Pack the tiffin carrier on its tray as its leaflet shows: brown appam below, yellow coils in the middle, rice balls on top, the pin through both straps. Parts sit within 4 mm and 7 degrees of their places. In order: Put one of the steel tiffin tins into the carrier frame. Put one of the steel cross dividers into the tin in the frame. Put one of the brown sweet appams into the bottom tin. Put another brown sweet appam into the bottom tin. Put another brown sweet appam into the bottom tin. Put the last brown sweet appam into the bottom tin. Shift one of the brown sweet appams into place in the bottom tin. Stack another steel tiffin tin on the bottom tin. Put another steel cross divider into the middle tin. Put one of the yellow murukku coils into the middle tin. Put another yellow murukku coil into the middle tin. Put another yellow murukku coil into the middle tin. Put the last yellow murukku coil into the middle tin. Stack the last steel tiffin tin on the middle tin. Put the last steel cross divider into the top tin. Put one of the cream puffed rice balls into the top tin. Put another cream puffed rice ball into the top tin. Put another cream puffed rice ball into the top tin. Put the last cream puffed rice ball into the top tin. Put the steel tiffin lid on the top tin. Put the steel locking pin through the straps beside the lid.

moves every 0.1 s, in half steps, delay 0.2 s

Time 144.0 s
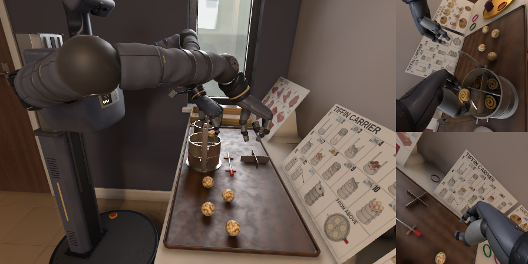C523 R542567391500600500600500504010t515529625i516564625m506543575r490540566l479539560e456514336 L514586438517598512433502574021t515478624i515429625m506456566r491459559l479459554e490504523

Lt499494499i501506499r499499499
hold
hold
hold
L498500500
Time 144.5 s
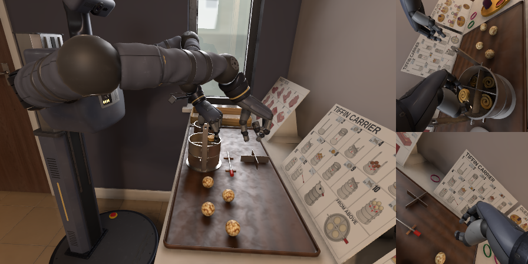C523 R542567391500600500600500504010t515529625i516564625m506543575r490540566l479539560e456514336 L514588438517598512433502574021t514478624i515428625m506456566r490458559l479459554e491504522

Lt501496499i501504499
Lt500499500i500501500
Lt500501500i500499500
Lt500502500i500498500
Lt500503500i500497500
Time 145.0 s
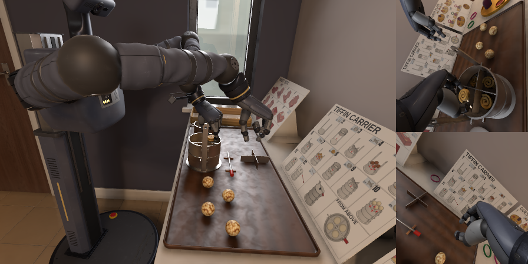C523 R542567391500600500600500504010t515529625i516564625m506543575r490540566l479539560e456514336 L514588438517598512433502574022t514479624i515428625m506456566r490458559l479459554e491504522

hold
Lm500500503r500500502l500500502
Lt501501500i500499500m500501505
Lm500500506
Lm500500505r500500502l500500502
